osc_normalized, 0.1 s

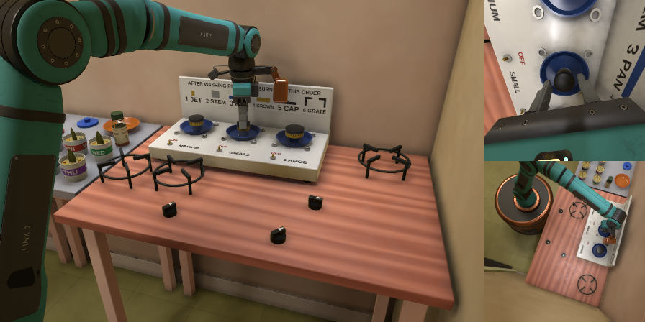R 833 83 96, 0 0 -100, 81 59 0, 50. Camera 45 -569 522, 67 56 -48, 63 -77 -2

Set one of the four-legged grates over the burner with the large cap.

[0.003, -0.003, 0.030, 0.000, 0.000, 0.000, 0.10]
